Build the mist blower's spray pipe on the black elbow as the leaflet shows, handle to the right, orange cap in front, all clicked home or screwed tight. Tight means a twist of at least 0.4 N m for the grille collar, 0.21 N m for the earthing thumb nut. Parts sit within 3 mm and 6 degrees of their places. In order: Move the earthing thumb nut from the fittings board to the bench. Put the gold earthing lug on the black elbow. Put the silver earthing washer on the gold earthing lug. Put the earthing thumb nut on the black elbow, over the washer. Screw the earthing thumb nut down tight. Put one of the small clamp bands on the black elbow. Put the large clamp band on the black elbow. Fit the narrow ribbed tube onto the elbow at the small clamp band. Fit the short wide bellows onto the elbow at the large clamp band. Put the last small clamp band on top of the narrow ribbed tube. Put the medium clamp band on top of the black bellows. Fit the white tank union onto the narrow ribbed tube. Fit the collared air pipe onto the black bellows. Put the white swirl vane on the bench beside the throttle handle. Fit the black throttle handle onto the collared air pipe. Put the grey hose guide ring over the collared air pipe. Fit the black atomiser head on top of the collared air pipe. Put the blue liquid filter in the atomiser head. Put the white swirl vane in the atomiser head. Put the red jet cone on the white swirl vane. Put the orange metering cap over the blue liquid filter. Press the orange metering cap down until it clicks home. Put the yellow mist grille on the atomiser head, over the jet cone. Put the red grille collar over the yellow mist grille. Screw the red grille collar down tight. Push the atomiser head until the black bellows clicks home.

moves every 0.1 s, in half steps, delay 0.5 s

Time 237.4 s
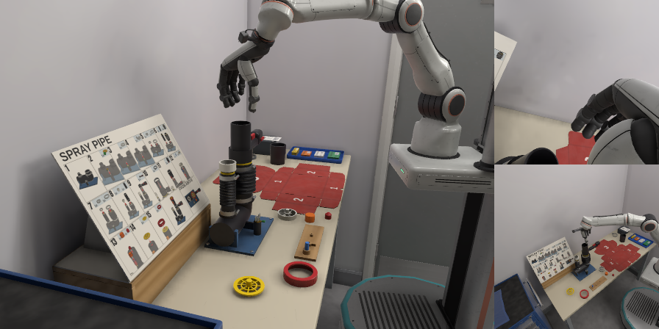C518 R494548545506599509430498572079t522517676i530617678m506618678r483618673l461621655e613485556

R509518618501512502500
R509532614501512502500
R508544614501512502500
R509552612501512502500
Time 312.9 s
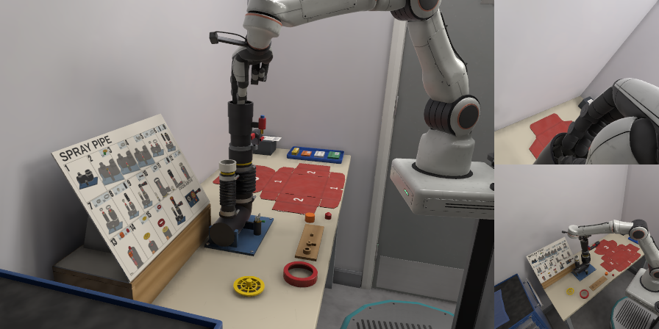C518 R495544534493597524490475596010t522552676i533582678m509584678r486558586l469557578e606477517

Rt500500501i500501500r500501502l500500502
Rl501500502
R504498501
Rl501499501
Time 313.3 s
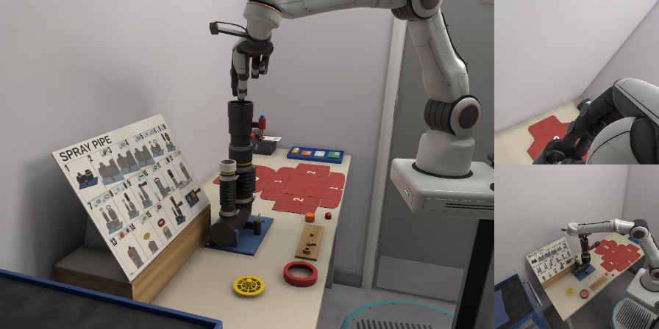C518 R495538534493597524490475596012t522549676i534583678m509584678r486557591l469557580e607477517

R505496502t500498500i500502500m500502500l500499501
R515484505t500492500i500508500m500507500
R531470508498504501500m500508500
R560462512496508499500
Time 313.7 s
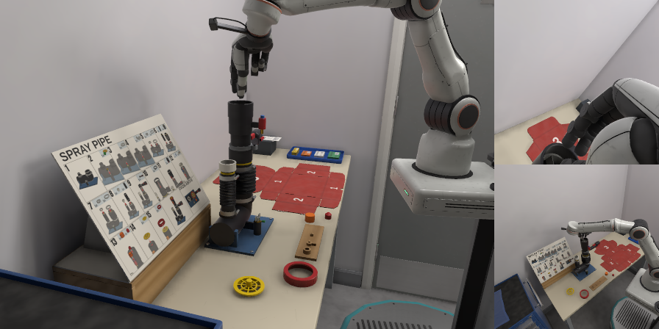C518 R495537534493597524490475596013t521549677i534583678m509584678r486557594l469557583e607477517

R585468518496512499500m500502500
R601496521497516497500
R605530519497518497500t500499500
R596564518494518496500
